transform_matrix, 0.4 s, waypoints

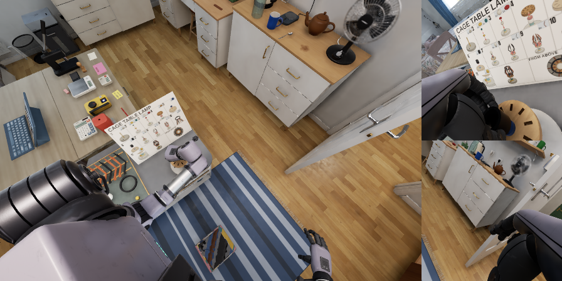R 387 -375 157, 21 12 -97, 91 34 23, 96, tips 15 -12 123, 26 106 124, 5 106 125, -16 106 122, -40 102 103. L 261 350 186, -2 -1 -100, 44 -90 0, 29, tips 15 -25 124, 22 -69 125, 5 -69 125, -12 -43 55, -28 -40 51. Base. Head 44 67. Camera 202 40 1008, 28 27 -92, 69 -72 0
right matrix: -0.359 0.910 0.206 0.387 0.933 0.341 0.119 -0.375 0.038 0.235 -0.971 0.157; gripper: 0.096; thumb: 0.015 -0.012 0.123; index: 0.026 0.106 0.124; middle: 0.005 0.106 0.125; ring: -0.016 0.106 0.122; little: -0.040 0.102 0.103
left matrix: 0.897 0.441 -0.020 0.261 0.441 -0.897 -0.015 0.350 -0.025 0.004 -1.000 0.186; gripper: 0.029; thumb: 0.015 -0.025 0.124; index: 0.022 -0.069 0.125; middle: 0.005 -0.069 0.125; ring: -0.012 -0.043 0.055; little: -0.028 -0.040 0.051
base: 0.000 0.000 0.000
head: 0.768 1.172

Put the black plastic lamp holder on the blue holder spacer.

right matrix: -0.359 0.910 0.206 0.387 0.933 0.340 0.119 -0.375 0.038 0.235 -0.971 0.157; index: 0.026 0.105 0.124
left matrix: 0.897 0.441 -0.019 0.261 0.441 -0.897 -0.015 0.350 -0.024 0.005 -1.000 0.181; gripper: 0.014; thumb: 0.016 -0.037 0.121; index: 0.022 -0.064 0.124; middle: 0.005 -0.061 0.123; ring: -0.012 -0.042 0.056; little: -0.027 -0.040 0.051
